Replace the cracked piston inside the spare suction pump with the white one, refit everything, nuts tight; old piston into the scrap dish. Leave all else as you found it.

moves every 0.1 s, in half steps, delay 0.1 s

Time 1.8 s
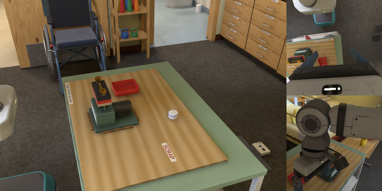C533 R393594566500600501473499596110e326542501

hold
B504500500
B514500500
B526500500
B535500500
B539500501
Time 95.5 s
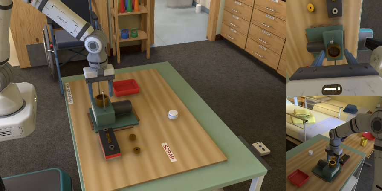C533 R458658487500600500405500469066e382548501

R497522500
R500508500
hold
R500500500500500500460
R500500500500500500460
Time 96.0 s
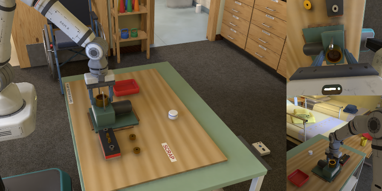C533 R458663487500600500405500469066e385549500

R500498500500500500460
R500498500500500500460
R500500500500500500460
R500500500500500500490
R500500500500500500490
R500500500500500500490
hold
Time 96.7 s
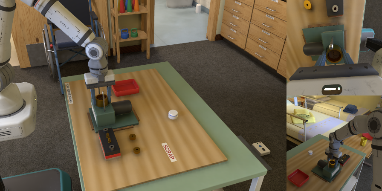C533 R458663487500600500405500469049e385549500

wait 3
R500488500
R500474500
R500460500
R500458500
R500472500
hold
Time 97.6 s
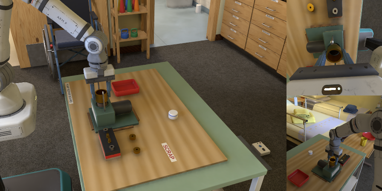C533 R458656487500600500405500469049e381548501

hold
hold
R500470500
R500438500
R497416500
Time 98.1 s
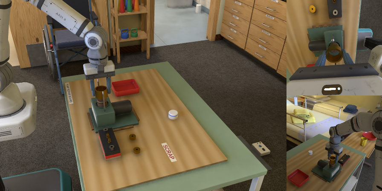C533 R459651487500600500405500469049e380547501

R503412497
R530424486
R561446475
R590474462
R604492454
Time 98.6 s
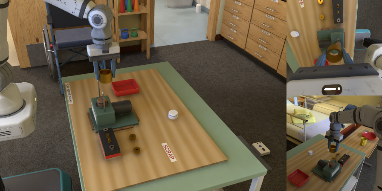C533 R467632484500600500405500469049e378547501

R610498451
R613498452
R613498452
R608504453
R593524459
